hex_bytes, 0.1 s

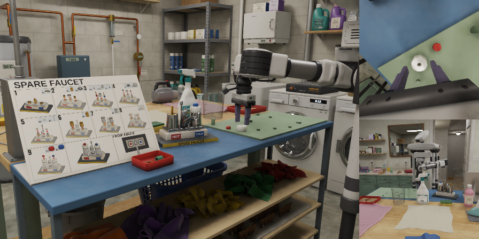R 275 292 1358, 0 100 0, -42 0 91, 57. Base. Camera 1208, 0 21 98, 100 -1 0

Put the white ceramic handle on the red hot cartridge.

7FB8068358008008007AA800800800
